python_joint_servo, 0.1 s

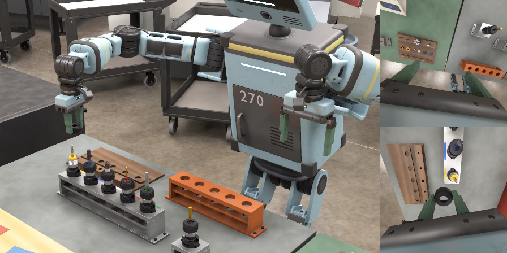R joints 115 55 -107 73 99 -88 -86, 528 -450 236, -1 -1 -100, 98 21 -1, 41. L joints 130 55 -96 89 -73 108 -144, 457 357 401, -1 0 -100, 0 -100 0, 110. Torso joints 504. Base. Camera 1644 998 1021, -70 -59 -40, -65 76 0
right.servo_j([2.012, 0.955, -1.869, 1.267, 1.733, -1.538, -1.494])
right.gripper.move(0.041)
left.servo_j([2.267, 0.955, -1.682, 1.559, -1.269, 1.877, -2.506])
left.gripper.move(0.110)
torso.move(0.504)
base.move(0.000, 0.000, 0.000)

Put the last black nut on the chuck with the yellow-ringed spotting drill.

right.servo_j([1.993, 0.842, -1.838, 1.127, 1.745, -1.565, -1.649])
right.gripper.move(0.031)
left.servo_j([2.267, 0.956, -1.682, 1.560, -1.268, 1.878, -2.505])
